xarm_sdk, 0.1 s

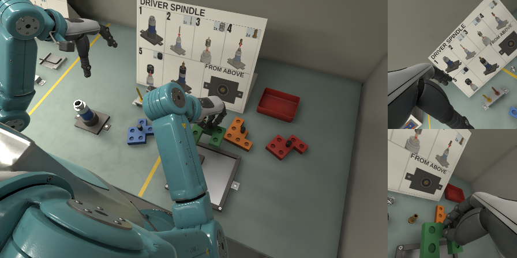R 405 -189 983, 1 0 -100, 81 -58 0, 6, tips 15 35 124, 24 55 126, 7 58 125. L 418 126 1114, 0 0 -100, -100 0 0, 96, tips 15 12 123, 21 -106 124, 4 -106 125. Base. Camera 83 -338 1565, 43 27 -86, 41 -91 -8
right.set_servo_cartesian([405.2, -189.1, 982.8, 179.7, -0.3, 54.5])
right.set_gripper_position(56)
right.move_thumb(15.4, 35.0, 124.2)
right.move_index(24.4, 54.6, 125.8)
right.move_middle(6.8, 58.1, 125.1)
left.set_servo_cartesian([417.7, 125.8, 1113.7, 180.0, 0.0, -90.0])
left.set_gripper_position(850)
left.move_thumb(15.2, 12.0, 123.1)
left.move_index(21.2, -105.7, 124.2)
left.move_middle(4.1, -106.2, 125.3)
base.move(0.0, 0.0, 0.0)

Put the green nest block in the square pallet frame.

right.set_servo_cartesian([377.6, -177.1, 958.8, 179.7, 0.2, 54.8])
right.set_gripper_position(0)
right.move_thumb(20.4, 51.0, 118.2)
right.move_index(22.2, 45.9, 122.9)
right.move_middle(5.8, 50.1, 121.1)
left.set_servo_cartesian([417.5, 125.7, 1113.8, 180.0, 0.0, -90.0])
